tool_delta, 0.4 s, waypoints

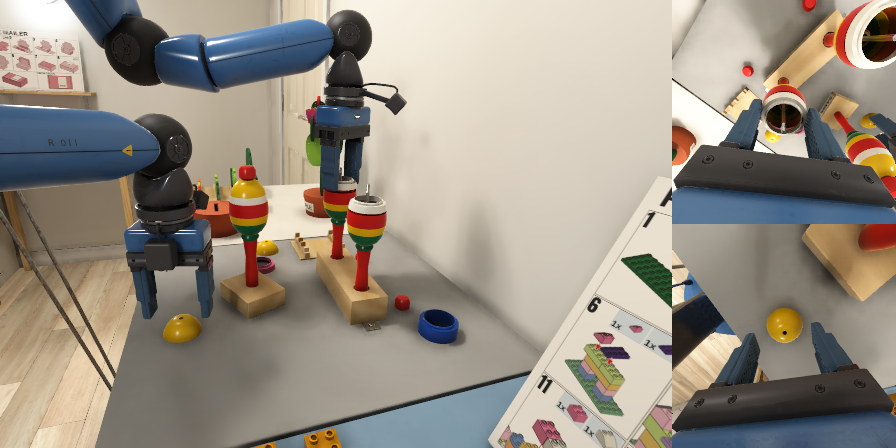R -211 296 454, 0 100 0, 100 0 9, 67. L 15 149 638, 0 100 0, -58 0 -82, 55. Base. Camera 339, 1 34 94, 100 -4 0

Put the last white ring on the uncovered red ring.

R500500500 L500500506500500500491
